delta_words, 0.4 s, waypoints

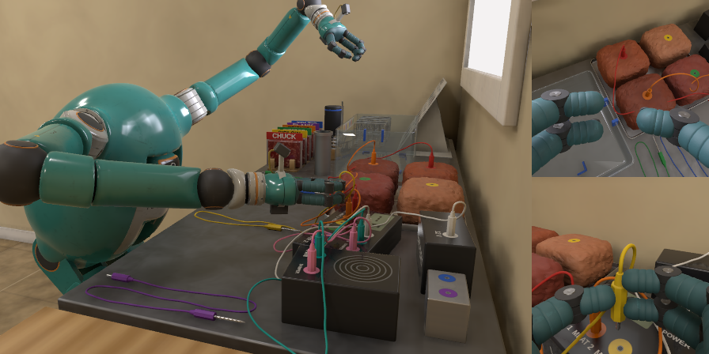R 137 230 775, 99 5 15, 16 -7 -98, 3, tips 0 -12 129, 12 9 131, -12 9 131. L 245 -3 1261, 49 67 -56, -75 0 -66, 22, tips 0 20 130, 12 -19 131, -12 -20 131. Base. Camera 346, 0 26 97, 100 1 0

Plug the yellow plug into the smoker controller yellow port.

R right 8 down 9 near 1 tipnear 1 cw 1 tipright 1 close 3t500518487i500484490m500483490 L right 0 close 1t500501500i500499500m500500499 B500500500
